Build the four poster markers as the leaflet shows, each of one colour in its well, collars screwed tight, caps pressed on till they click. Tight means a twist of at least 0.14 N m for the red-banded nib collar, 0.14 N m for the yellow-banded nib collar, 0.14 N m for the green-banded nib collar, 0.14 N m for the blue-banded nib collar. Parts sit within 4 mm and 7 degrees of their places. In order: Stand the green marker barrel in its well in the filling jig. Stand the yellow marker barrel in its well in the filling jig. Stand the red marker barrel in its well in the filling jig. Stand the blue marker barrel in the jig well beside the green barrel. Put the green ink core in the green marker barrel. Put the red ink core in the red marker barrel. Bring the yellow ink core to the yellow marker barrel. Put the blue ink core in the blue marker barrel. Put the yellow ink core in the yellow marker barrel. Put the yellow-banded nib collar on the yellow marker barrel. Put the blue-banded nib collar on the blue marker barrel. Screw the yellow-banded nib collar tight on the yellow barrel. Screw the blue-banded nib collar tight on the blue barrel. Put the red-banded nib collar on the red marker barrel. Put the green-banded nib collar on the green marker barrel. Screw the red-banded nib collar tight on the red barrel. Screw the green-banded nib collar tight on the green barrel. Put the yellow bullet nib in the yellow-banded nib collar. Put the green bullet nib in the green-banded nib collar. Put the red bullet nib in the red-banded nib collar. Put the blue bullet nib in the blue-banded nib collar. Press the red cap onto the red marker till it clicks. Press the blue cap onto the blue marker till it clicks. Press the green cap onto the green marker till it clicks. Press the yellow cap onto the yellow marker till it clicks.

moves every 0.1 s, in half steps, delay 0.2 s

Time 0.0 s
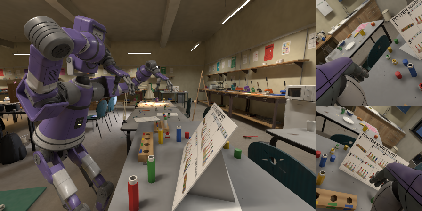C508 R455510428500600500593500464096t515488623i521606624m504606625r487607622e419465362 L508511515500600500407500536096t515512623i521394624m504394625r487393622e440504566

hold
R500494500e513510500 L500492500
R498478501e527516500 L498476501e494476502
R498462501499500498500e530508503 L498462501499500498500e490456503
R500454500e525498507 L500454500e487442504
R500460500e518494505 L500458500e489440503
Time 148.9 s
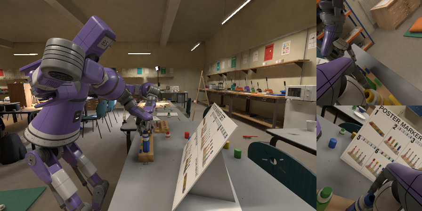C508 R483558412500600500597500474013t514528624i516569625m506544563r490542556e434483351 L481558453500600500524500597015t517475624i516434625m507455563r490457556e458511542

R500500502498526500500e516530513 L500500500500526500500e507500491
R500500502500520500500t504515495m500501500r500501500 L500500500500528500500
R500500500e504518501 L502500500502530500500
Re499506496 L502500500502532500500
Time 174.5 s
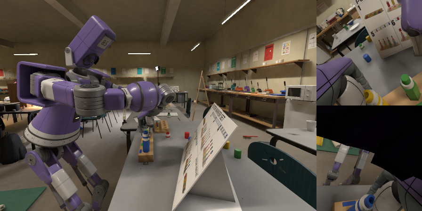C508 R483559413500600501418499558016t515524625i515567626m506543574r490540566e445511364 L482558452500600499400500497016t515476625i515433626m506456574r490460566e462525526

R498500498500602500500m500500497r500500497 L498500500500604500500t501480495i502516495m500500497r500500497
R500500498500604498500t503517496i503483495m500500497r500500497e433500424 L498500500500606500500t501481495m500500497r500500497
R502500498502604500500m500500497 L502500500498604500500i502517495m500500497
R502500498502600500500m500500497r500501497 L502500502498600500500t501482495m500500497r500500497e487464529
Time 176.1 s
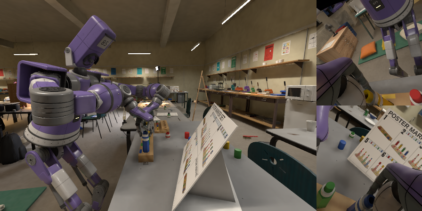C508 R483559413499600501598501481015t515526624i516566625m506545563r490543556e430514346 L482559452500600499590500543015t516474624i515434625m506455563r490458556e467514521

R500500500496512501500
Rt504517495
hold
R500500500500500500500t502510498i501491498 Lt499490498i502510498r500499500
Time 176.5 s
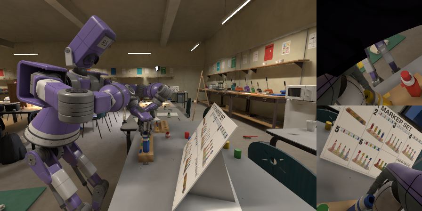C508 R483559413500600500583500445015t515526624i516566625m506545563r490543556e438514355 L482559452500600500600500505015t516474624i515434625m506455563r490458556e470512511

Rt499501500i500499500 Lt500499500i500501500r500499500
R500500500500480500500t499499500i500501500 L502500500500480500500t500501500i500499500r500501500
R500500500500440500500t499498500i500501500 L502500500500440500500t500501500i500499500r500501500
R500500500500408500500i500501500e440480431 L500500500500408500500t500502500i500499500
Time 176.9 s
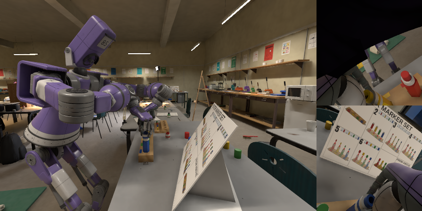C508 R483559413500600500583500445016t515525624i516567626m506545563r490543556e438514355 L482559452500600500600500505016t516475625i515433626m506455563r490457556e470512511

R498500500500398500500t499498500i500502500 L498500500498398500500t500503500i500499500
R498500498502396500500t500496500i500505500m500499504r500499503 L500500502498396500500t500505500i500494499m500501504r500501503e463500593
R500500498502400502500i499505500m500499507r500497506 L500500502498398500500t499503500i500495500m500500506r500501505
R500498498502402502500m500499507r500498508e467472473 L500498500498402500500i500497500m500500506r500501505
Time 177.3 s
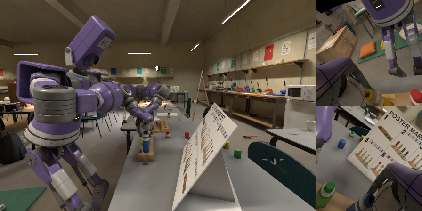C508 R483559413499600499600501500019t515523624i516569626m506545563r490543556e428511344 L482559452500600500581500559019t516477625i515431626m506455563r490458556e466514525

R502498500502408500500m500500506 L500500500498408500500m500500506r500501506
R504498499504412499500m500500504r500500504 L500500500498412500500m500501505
R502500500502412500500 L498500500498412500500m500500502r500500503
R502500500502412500500i500499500m500500502 L498500500498410500500m500500502
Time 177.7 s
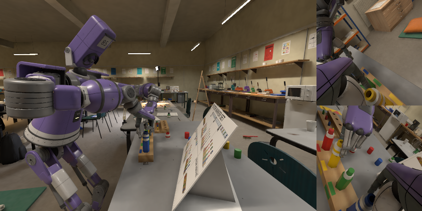C508 R483559413499600498574502567024t515519624i515574626m506543571r490540563e420506337 L482559452500600501520499598024t515480625i515426626m506456571r490460563e458512541

R500500500502408502500r500500501 L498500498498406500500r500500501e487532508
R500500500500400502500t500501500e557510547 L498502498498400500500
R500500500500394500500 L500500500500394500500e515542467
R502498502500394500500i500498500 L502498500500394500500t500499500i500502500
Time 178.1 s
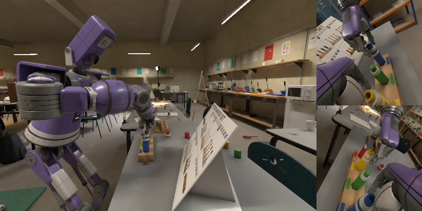C508 R483559412500600500517500598024t515519624i515574626m506543574r490540566e426509342 L482559452500600500455500589024t515480625i515426626m506456574r490460566e453514546

R500502500500394500500t500505500i500493500 L502502500500394500500t500494500i500506500
R500500500498398500500e560490579 L502500500502396500500i500506500e541530408
R500500500498424500500t500505500i500493499 L498500498502422500500t500495500i500507500
R500500500498464500500t500504500i500498499 L498500498502464500500t500495500i500507500
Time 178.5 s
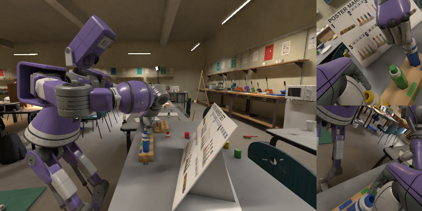C508 R483559413500600501442499582021t515521624i515571626m506543574r490540566e439510356 L482559452500600499405500531021t515479625i515428626m506456574r490460566e458522536

Rt500504499i501493498 Lt500496499i500505499
Rt501510498i502487497m500500497r500500497 Lt501489497i501510497m500500498r500500498
R500500498498528500500t501516496i503481495 L500500500502528500500t502483495i502516495m500500497r500500497
R502500498498570500500m500500497r500500497 L500500500502570500500t502482495i503517495m500500497r500500497
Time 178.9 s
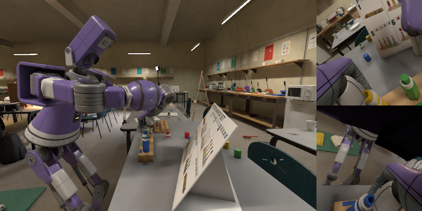C508 R483559413499600501418499557016t515525625i515568625m506543574r490540566e445509363 L482559452500600499400500496016t515476625i515433626m506456574r490460566e462525526

R500500498498596500500t501518495m500500497r500500497e447502426 L500500500500596500500t502481495i503518494m500500497r500500497e464466589
R500500498500602500500m500500497 L498500500500604500500m500500497r500500497
R500500498500604500500t504518495m500500497r500500497 L500500502500606500500t500482495m500500497r500500497
R500500498500602498500i502483495m500500497r500501497e434488436 L502500502498604500500
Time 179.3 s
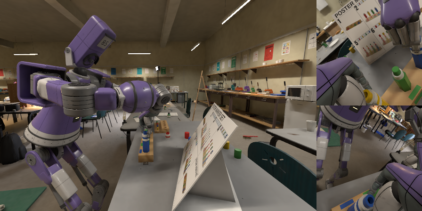C508 R483559413499600499449500586014t514525624i516565625m507543570r490540562e439510354 L482559452500600500407500538014t516474624i515434626m506456571r490460562e458521537

R500500500502598498500 L502498502496598501500i503517495m500500497r500499497e490470524
R500500500502592500500m500500497r500501497 L502498502496592501500
R500500500502588500500 L504500499498588500500m500500497r500499498
R500500500500586498500 L504500497498586498500
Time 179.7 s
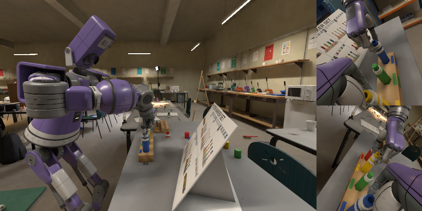C508 R483559413500600499521501598014t515525624i515566625m507543567r490541558e426507341 L482559452500600501459499591014t516474624i515434625m507456567r490460559e453515546

R498500500500586500500m500501498r500501499 L502500498498586500500t499482495m500499497r500499499
R498500500500588500500 L500500500500590500500e533504446
R500500500500592498500 L502500498500594500500
R500500500500600498500 L502500498500600500500r500499499
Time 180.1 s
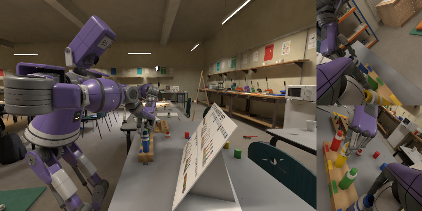C508 R483559413499600499576501565014t515526624i515566625m507544564r490542556e420505337 L482559452500600500523500597014t516474624i516434625m507456564r490458557e457515541

R500500500500602498500 L502500498500602500500e540490414
R502500502500604498500 L502500498500606500500
R500500502498608500500 L502500498502608500500e531478408
R500500502498582500500 L502500498502582500500e521474432
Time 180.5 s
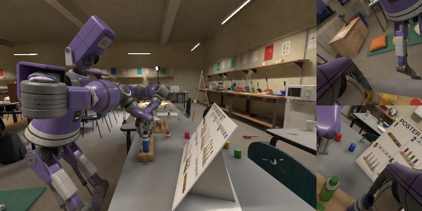C508 R483559412499600500600501499015t515526624i515566625m507544563r490543556e427508343 L482559452500600499581500559014t517474624i516434625m507455563r490457556e465515525

R500498502498540498500 L502498498500542500500
hold
L500500498
hold
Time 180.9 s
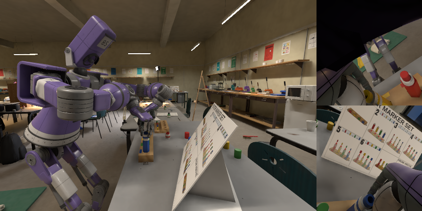C508 R483559412500600500584500445015t515526624i515566625m507544563r490543556e438512354 L482559452499600499600501505014t517474624i516434625m507455563r490457556e470511512

R500500500t501509498i501491498 Lt499491498i501509498
Rt501500500i500499500 Lt501500500i500501500
R500500500500476502500t500499500i500501500 L502500500500476498500t500501500i500499500
R500500500500436502500t500499500i500501500 L502500500500434500500t500502500i500499500
R500500500500408500500t500499500i500502500e440480433 L500500500500406500500i500499500e479504579
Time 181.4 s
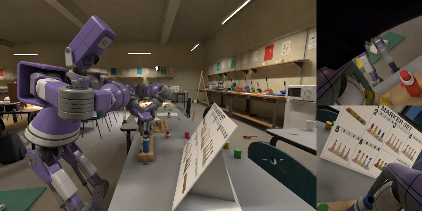C508 R483559413500600500585500447017t515524624i515567626m507544563r490543556e438512355 L482559452500600499600500506016t517475625i515432626m507455563r490457556e470511511

R500500500500396500500t500498500i500502500 L500500500500396500500t500503500i500499500
R500498498502396500500t500495500i500506500m500499504r500499504 L500500502498396500500t499504500i500495499m500501504r500501504
R500498498502396500500t500496500i500505500m500500506r500498506e446478458 L500500502498396500500m500501506r500501505e460496586
R500500498502400500500t500498500i500503500m500500506r500498507e467470475 L500498500498398500500t499502500m500500506r500501505
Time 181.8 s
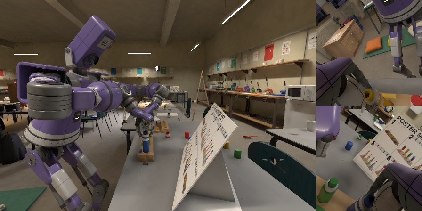C508 R483559413499600499599501512020t515522624i515570626m507544563r490543556e428509343 L482559452501600501573499568020t517477624i515430626m507455563r490457556e466512526

R502500500504410499500m500500506r500499505 L500498500496408501500t499501500i500499500m500500506r500501505
R504498499504414499500m500500505r500500504 L498500500496412501500m500500505r500501505
R502498500502416502500 L498500500498414500500m500500504r500501504
R502500500502414502500 L498500498498414500500
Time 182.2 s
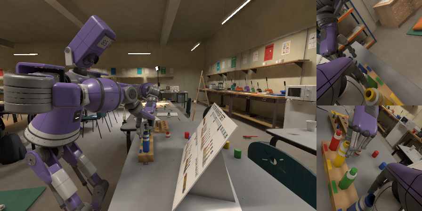C508 R483559413500600499567501574024t515519624i515574626m507543571r490540564e420504337 L482559452501600500510500600024t516480624i515426625m507456571r490459563e458510542

R502502500502410500500m499500501 L500500498498410502500e489534506
R500500500500406500500 L500500500500406502500
R500500500500400500500m500500501e562508556 L500500500500398500500
R500500500500398500500 L502498498500398498500
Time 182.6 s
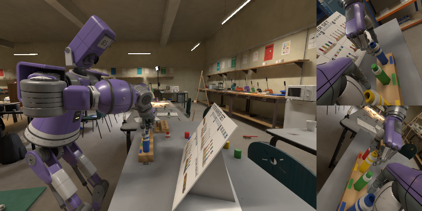C508 R483559412500600500508500600025t515519624i515574626m506544574r490541566e426507342 L482560452499600500446499584024t515480624i515426625m507456574r490460566e454512547

R500502500498396500500t500505500i500493500 L502500498500396500500t500495500i500504500
R500502500498396500500e562494581 L500500500500394500500
R500500500498418500500t500505500i500493500 L500500500502416500500t500495500i500504500
R500500500498462500500t500504500i500493499 L500500500504462499500t500496500i500504500
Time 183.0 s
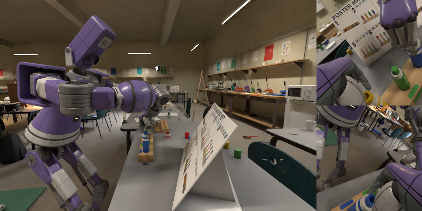C508 R483559413500600501436499577020t515522624i515571626m506544574r490541566e439509355 L482559452499600499403500523021t515478624i515428625m507456574r490460566e459519537

Rt500499500i500497499 Lt500496500i500504500
Rt500506499i501491498m500500499 Lt500499500i499500500
R500500498498524500500t501513497i503486496m500500497r500500497 L500502500500524500500t500495499i500505499m500500499r500500499
R502500498498564500500t501518495i503482494 L500502500500564500500t500490498i501509498m500500497r500500497
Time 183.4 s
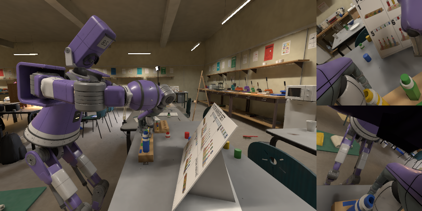C508 R483559413499600501418499557017t515523625i515567626m507544574r490541566e445508363 L482559452500600499400500496016t515474625i515431625m507456574r490460566e463522526

R500500500498592500500m500500497r500500497e450498429 L498502500502594500500t501487497i502513497
R498500500500602500500t502518495i502483495m500500497r500500497 L498500502500604500500t500486496i502513497m500500497r500500497
R500500498500606500500m500500497 L500500502500606500500t500485495i502514496m500500497r500500497
R502500498502604498500t504518495m500500497r500500497 L502500500498604500500i502514496m500500497e475468545
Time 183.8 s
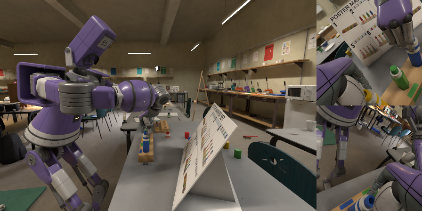C508 R483559413499600499455501589015t514525624i515565625m507544571r490541562e439508355 L482559452500600501411500545013t516473624i515433625m507456571r490460563e459520536

R500500498502598498500 L502500500498598500500m500500497r500500497
R500500498502594500500m500500497r500501497e451476460 L502498502498592500500t500485496m500500497e501476506
R500500500502588500500 L504500501498588500500m500500497r500499497
R500500500500586500500m500500497r500501498 L504500499498588500500
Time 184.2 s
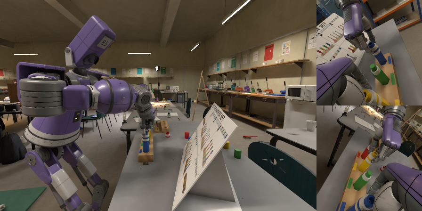C508 R483559413499600499528501596014t515525624i515566625m507544567r490541559e426507341 L482559452500600501465499594013t516473624i516433625m507456567r490459559e454513546

R498500500500582500500e486502490 L502498498498584500500m500500497r500499498
R498500500500588498500 L502500498500588500500
R500500500500592498500m500501499r500501499 L502500498500592500500
R502500500500594498500 L501500496500596500500m500499499r500499499e540500424
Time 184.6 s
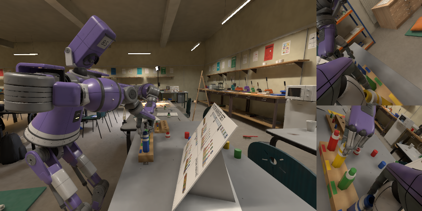C508 R483559413499600500580501560014t515525624i515566625m507544564r490542556e421504337 L482559453500600500528500596013t517473624i516433625m507456564r490458557e457513541

R502500500498598500500 L501500496500600500500
R500500500498604500500e567512560 L502500498500604500500e539484408
R500500502498606498500 L502500498500606500500
R500498500498588498500 L502498498502590500500
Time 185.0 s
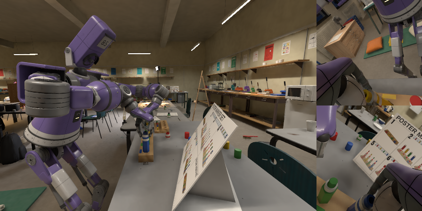C508 R483559413499600500600501493015t515525624i515566625m507545563r490543556e427507342 L482560452500600499585500553014t517473624i516433625m507455562r490457556e465514526

R498498500498548500500 L501498496502550500500
Lt498485495
hold
R500500500
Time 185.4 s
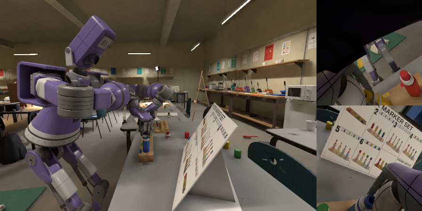C508 R483559413500600500583500445015t515526624i515566625m507545563r490543556e438511354 L482559452500600499600500505014t517473624i516433625m507455562r490457556e470512512

Rt502510498i502489497 Lt498491498i501508498
Rt500502500i500498500 L500498498t500498500i500502500
R500500500500484500500t500499500i500501500 L500500498500484498500t500501500i500499500
R500500500500444500500t500499500i500501500e466482457 L502500500500444500500t500501500i500499500e490500546
R500500500500410500500t500498500i500502500 L502500500500410500500t500502500i500498500
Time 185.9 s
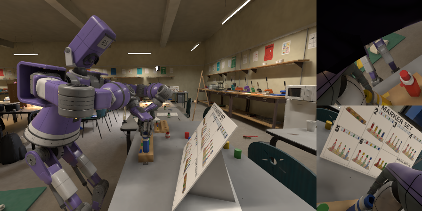C508 R483559413500600500584500446017t515524624i515567626m507545563r490543556e438511355 L482559452500600500600500506015t517474624i516432625m507455562r490457556e470512511

R500498498500396500500t500498500i500502500 L500498500498396500500t500502500i500498500
R498500498502396502500t500495500i500506500m500499503r500499503e433482440 L500500502498394500500t500503500i500497500e463502593
R498500500502396502500t500497500m500499507r500499505 L500500502498396500500t500503500i500498500m500500501r500500501
R500498500502402500500i500503500m500498507r500499505e462472470 L500500500498402500500t499503500m500501505r500502505
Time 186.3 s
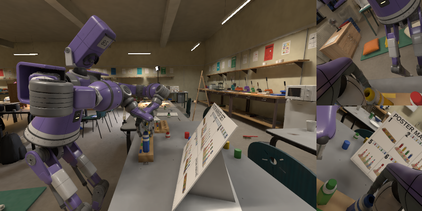C508 R483559413499600499600501508020t515522624i515570626m507545563r490543556e429508344 L482559452501600500576499565019t517476624i516429625m507455562r490457556e466513524

R502500498502408500500m499500506r500499506 L500498500498408502500m500501506r500501505
R504498497504414499500m499500504r500499505 L498498500498412500500t498502500i499499500m500500506r500501505
R502498500504418499500m500501503r500499504 L498500500498416500500m499500506r500501505
R502498500502418500500e523504516 L498500500498418500500m499501505r500501505
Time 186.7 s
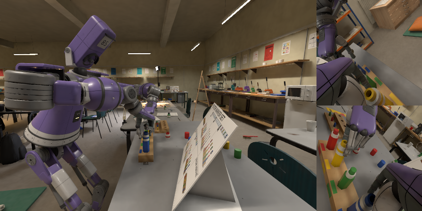C508 R483560412499600498570502571024t515519624i515574626m506543572r490541563e421502337 L483559452500600501514499599022t516479624i516427625m507456568r490459560e458511541

R502500500502416500500 L498500500498416500500m500501504
R502500500500410500500 L500500498498410500500m500500502
R500502500500408502500e555512548 L500500498498406500500
R500500502500402502500 L502500498500400500500
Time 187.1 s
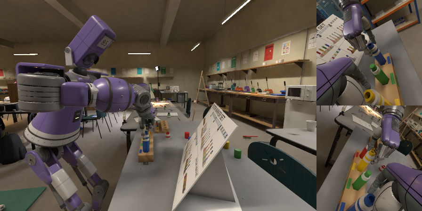C508 R483559412500600500515500599025t515519624i515574626m507544574r490540566e425504341 L482559452500600500453500588023t515480624i515426625m506457573r490460566e454510547

R500500502500398500500 L502500500500398500500
R500500500500394500500e564500579 L500500500500394500500
R500502500498404500500 L500500498502402500500
R500500500498440500500 L500500498502438500500
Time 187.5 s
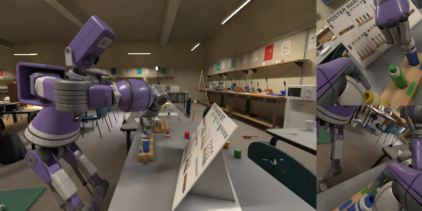C508 R483559413500600501444499583025t515519624i515574626m507544574r490540566e438507353 L482559452500600499405500533024t515480624i515426625m506457574r490460566e458515539

R502500500498478500500
hold
R500500498 L498500500502500500500
R500500498498500498500 L500500500
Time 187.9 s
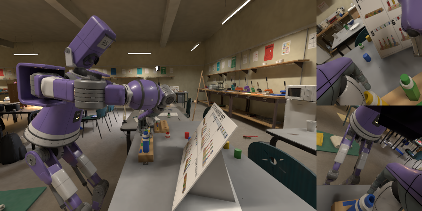C508 R483559413499600501418499557025t515519624i515574626m507544574r490540566e445506363 L482559452500600499400500496024t515480624i515426625m506457574r490460566e464519527

hold
hold
Rt500503500i500495499 Lt500497500i500502500
Rt500505500i500493499 L498500502t500495500i500505500
Rt500505500i500494500
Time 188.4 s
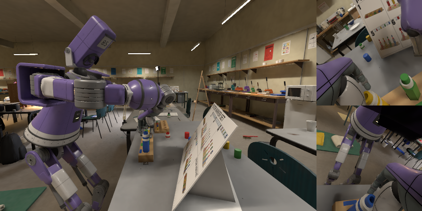C508 R483559413500600500418500557025t515519624i515574626m507544574r490540566e445506363 L482559452501600499400501496024t515480624i515426625m506457574r490460566e464519526

Rt500504500i500496500 L498500502t500496500i500505500
Rt500504500i500501500 L498502502t500496500i500505500
R502500500500508500500t500504499i500494499 L498502502500506502500i500505500
R502502500500538500500t501515496i502483495m500500498r500500498 L500500502500538502500t500495499i501506499e487482541
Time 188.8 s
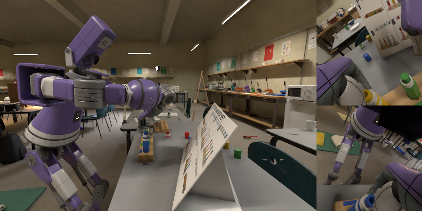C508 R483559413500600500418500557017t515524624i515568626m507544574r490540566e445506363 L482559452501600499400501496017t515476624i515431625m506457574r490460566e464519527

R500502500500570500500t502524492i504472490m500500497r500500497 L500500502500574500500t501484495i503516495m500500497r500500498
R500500500500586500500t503528490i505471489m500500497r500500497e450498433 L500500502500590498500t501473490i504526490r500500497
R500500500500592500500m500500497r500500497 L500500502500594498500t501471489i504527489m500500497r500500497
R500500498500594500500t503528490m500500497r500500497 L500500502500594500500t501471490i504528489m500500497r500500497
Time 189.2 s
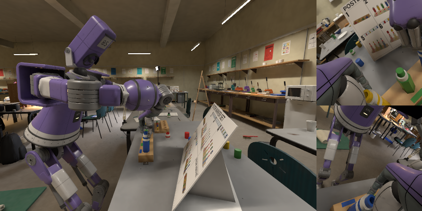C508 R483559413500600500436500577014t515526624i515566625m507544572r490540564e441507358 L482559453500600500403500523014t516474624i516433625m506456573r490460565e461516535

R500500498502588500500m500500497r500500497e444488444 L500500500498590500500m500500497r500500497e476472538
R500500500502564500500t504528490m500500497r500501497 L502498500498566500500m500500497r500500497
R500500500502542500500 L504498501498542498500m500500497r500500497
R500500500500532498500m500500497r500501498 L502500502498532500500
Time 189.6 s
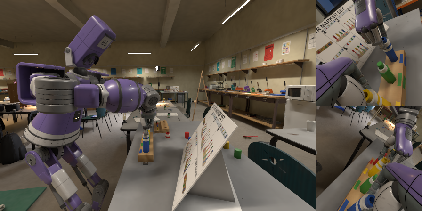C508 R483559413499600499498501600014t514527624i516566625m507544568r490540560e430505344 L481560453500600501440500580013t516473624i515434625m506456569r490460561e454511546

R500500500500530498500 L502500500498530500500m500500497r500499498
R500500500502530500500m500500497r500501498 L502500500500528500500t500474491i504525491m500500497r500499498
R500500500500528500500 L500500500500528500500t499483495i503517495
R500500500500528500500 L500500500500530500500t498487497i502513497m500499498r500499499
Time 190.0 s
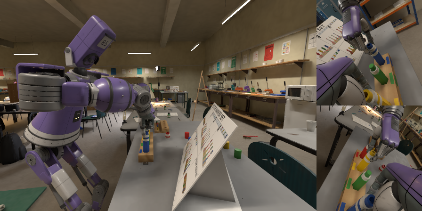C508 R483560413500600500526501597014t515527624i516566625m507544565r490542557e425503340 L482560453500600499464501593013t516473624i515434625m506456565r490459558e453510548

R502500500500530500500e488484490 L500500500500530500500t499487497
R502500500500528500500 L500500500500528500500r500499499
R500498500500528500500 L502500500500530500500r500499499
R500498500500530500500 L502500500500530500500
